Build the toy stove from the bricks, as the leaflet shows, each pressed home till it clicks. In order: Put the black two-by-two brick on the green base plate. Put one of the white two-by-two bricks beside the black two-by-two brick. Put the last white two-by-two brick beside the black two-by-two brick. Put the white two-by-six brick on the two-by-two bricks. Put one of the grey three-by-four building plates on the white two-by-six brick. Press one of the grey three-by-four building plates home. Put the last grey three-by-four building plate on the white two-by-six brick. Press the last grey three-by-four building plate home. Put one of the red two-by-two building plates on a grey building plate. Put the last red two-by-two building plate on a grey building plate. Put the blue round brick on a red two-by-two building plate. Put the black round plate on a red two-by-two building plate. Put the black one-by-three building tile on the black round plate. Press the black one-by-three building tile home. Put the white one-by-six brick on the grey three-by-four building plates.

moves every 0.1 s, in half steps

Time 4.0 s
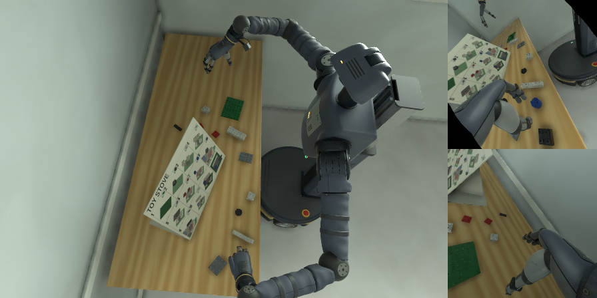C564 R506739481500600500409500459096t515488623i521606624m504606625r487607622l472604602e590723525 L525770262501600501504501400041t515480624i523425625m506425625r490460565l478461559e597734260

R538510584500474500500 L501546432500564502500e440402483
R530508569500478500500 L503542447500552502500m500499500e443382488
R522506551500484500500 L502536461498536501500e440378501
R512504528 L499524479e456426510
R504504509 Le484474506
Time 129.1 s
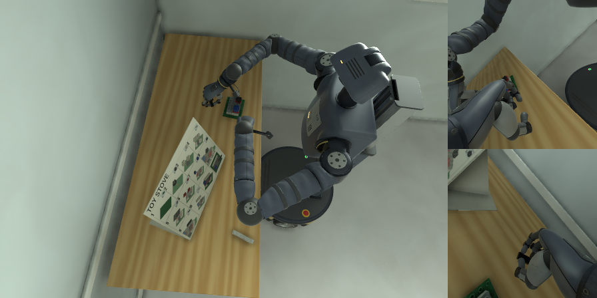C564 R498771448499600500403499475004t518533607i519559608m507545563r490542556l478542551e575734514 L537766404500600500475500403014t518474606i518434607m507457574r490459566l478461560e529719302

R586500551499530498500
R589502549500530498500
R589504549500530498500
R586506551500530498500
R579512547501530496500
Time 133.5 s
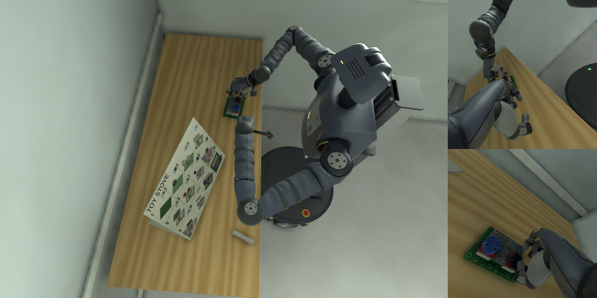C564 R528780466500600500404500527013t517527605i518567608m507544574r491540566l479539560e599733526 L537766404500600500475500403021t518478613i517426617m506457583r490459566l478461560e529719302

Lt501532511i503472508m500445543
Lt498525503i506481501m501448526
Lt497512499i505492499m502465507
Lt497504499i503496500m501484500
hold
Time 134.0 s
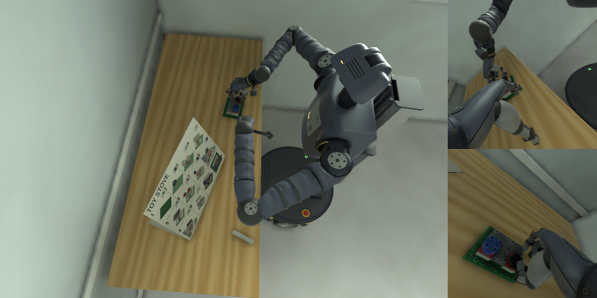C564 R528780466500600500404500527013t517527606i518567608m507544574r491540566l479539560e599733526 L537766404500600500475500403096t516511623i523395624m506398626r490459566l478461560e529719302

L499504498t499495501i500507501m500504499
R501504502t501498503 L497504479t500488501i500512501m500511499
R501494502 L496506458500502500500t500487501i500510500m500511500
R502476500 L494508436500504500500t500489500i501506498m500512500
R503458503 L494508420500506500500t500489500i501508499m500512500
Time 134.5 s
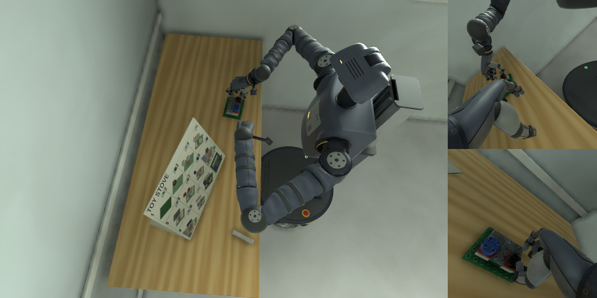C564 R528777466501600500404501527015t518525609i518567608m507544574r491540566l479539560e599732526 L536767396500600500474500404074t515497625i523408625m506408625r490459566l478461560e533719294

R510444517t499501498 L494510403500506500500t500489500i500511500m500512500
R518440535 L494512395500506500500t500489500i500513500m500512500
R532454560500498500500 L492512393500508500500t500490500i500512500m500512500
R546472580 L495512391t500491500i500512500m500510500e579482431
R553488592500498500500 L493510391498506500500t500492500i500505500m500505500
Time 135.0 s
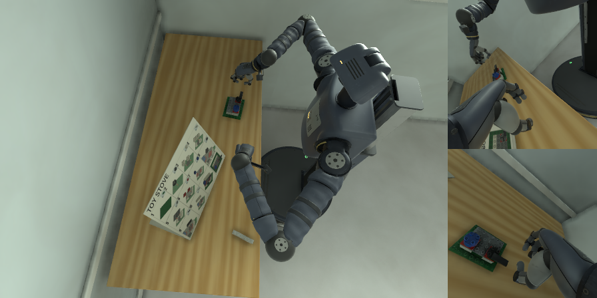C564 R535764478500600500403500526014t517527607i518567608m507544574r491540566l479539560e615719531 L534769368500600501468500405039t515481625i524427625m506428625r490459566l478461560e553718273

R552498594 L492510393498508500500t500497500i500504500m500503500
R551504593500498500500 L491514390498508500500t500500499i500501500m500501500
R551508593 L491514390500506500500t500496499i500504500m500503500r500500499l501499499
R550508589500498500500e592432470 L493512391500506500500t500498500i500501500m501500500r500501500l501500500
R545508582e572446469 L491512390498506500500t500496500i500502500m500501500
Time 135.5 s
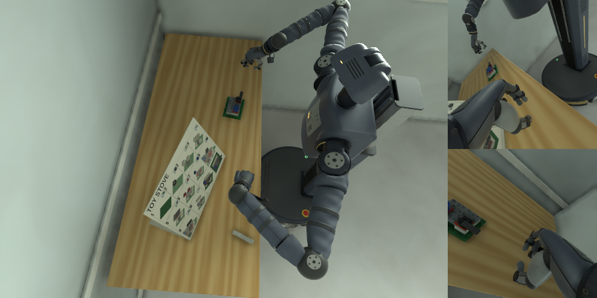C564 R549765503500600501403500524014t517527607i518567608m507544574r491540566l479539560e645697527 L532771338499600501462501407029t515475624i524432625m506432625r490460566l479461559e574713261

R535508567500498502500 L490514392498506500500t500500501i500499500m500499500
R526510550 L490516392498506500500t500501500
R513506528 L491516390498506500500
L492516393498506500500
L493516399498508500500
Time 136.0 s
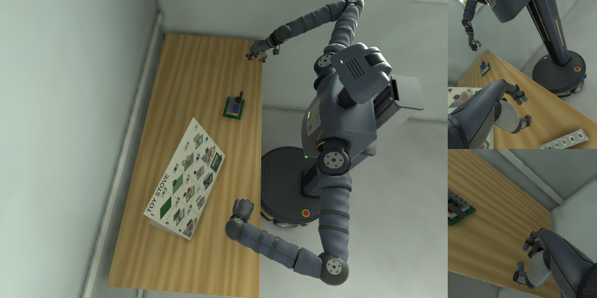C564 R555766515499600500403499523014t517527607i518567608m507544574r491540566l479539560e653690523 L530775309499600501457500410030t515476624i524431625m506431625r490460566l479461560e586710257

L492518409
L494520428498504500500
L495522447498504500500
L499516473
R500502500 L500508492
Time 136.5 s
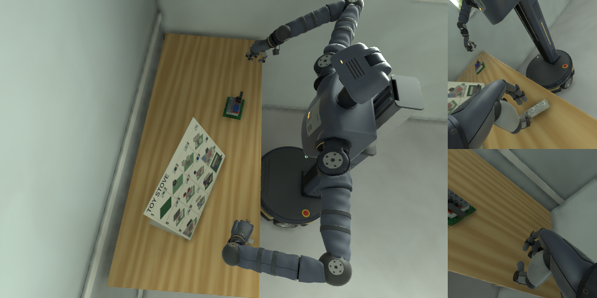C564 R555766514500600500403499523014t517527607i518567608m507544574r491540566l479539560e653690523 L529779291500600500454500411030t515476624i524431625m506431625r490460566l479461560e587709257

hold
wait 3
R500504500
hold
R500504498
hold
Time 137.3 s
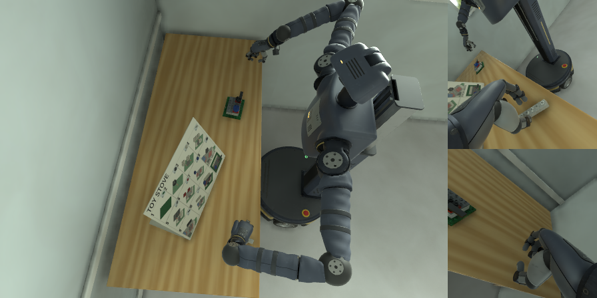C564 R555766514500600500403499523014t517527607i518567608m507544574r491540566l479539560e653690523 L529779291500600500454500411030t515476624i524431625m506431625r490460566l479461560e587709257

hold
hold
L500516500
L500532500500502500500
L500536500
L500530500
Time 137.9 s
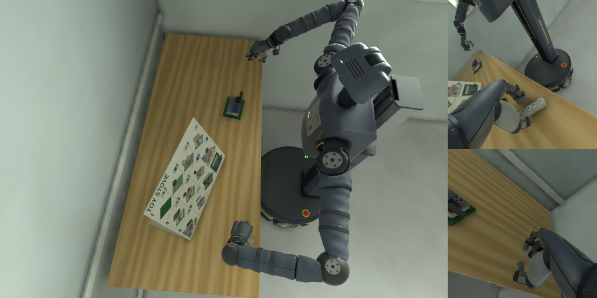C564 R555766514500600500403500523014t517527607i518567608m507544574r491540566l479539560e653690523 L529784291500600500453500412030t515476624i524431625m506431625r490460566l479461560e586710257

L500518500
hold
hold
Lt500496500i500504500m500504500
Lt500495500i500505500m500505500
Li500505500m500505500
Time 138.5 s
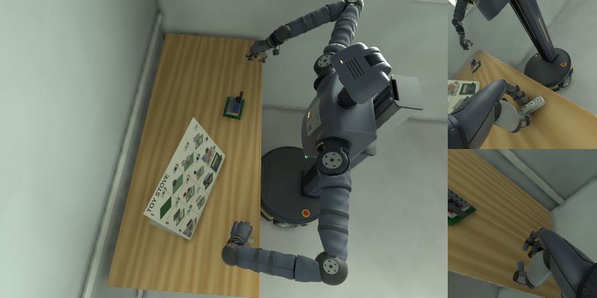C564 R555766514500600500403499523014t517527607i518567608m507544574r491540566l479539560e653690523 L529786291500600500453500412024t515473624i524434625m506434625r490460566l479461560e585711258

Lt500496500i500505500m500505500
Lt500496500i500505500m500505500
Lt500496500i500505500m500505500
Lt500496500i500506500m500505500
Lt500499500i500501500m500501500
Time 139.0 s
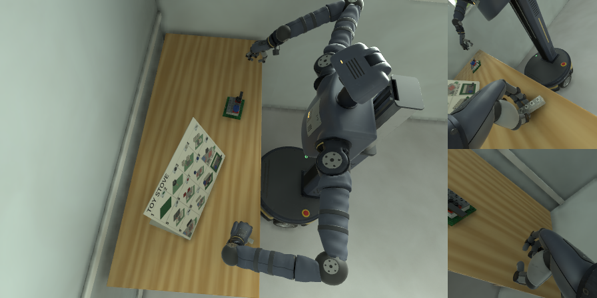C564 R555766514500600500403499523014t517527607i518567608m507544574r491540566l479539560e653690523 L529786291500600500453500412013t515469625i524441626m506441626r490460566l479461560e585711258

Lt501489497i499505498m500504498r500499499l500499499
Lt502478492i498509496m499509495r500500497l500500498
Lt503472488i497513494m499513493l500500497
L500500500r500500497l501500497
L500494500t503473489i497515494m499514493r500500497
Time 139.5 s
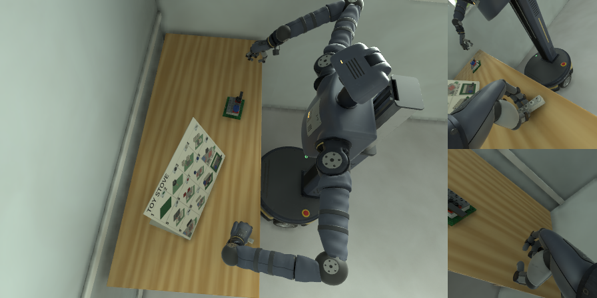C564 R555766514500600500403499523014t517527607i518567608m507544574r491540566l479539560e653690523 L529786291500600500453500412010t515466624i523441625m506441625r490460563l479461556e585711258

L501478502502494500500t503474489r500500497l501499498
L500466508502488500500r500500497l500500498
R502502500 L498456522500480500500
L497454543500474500500m500513494r500500497l500500498
L497460569500470500500
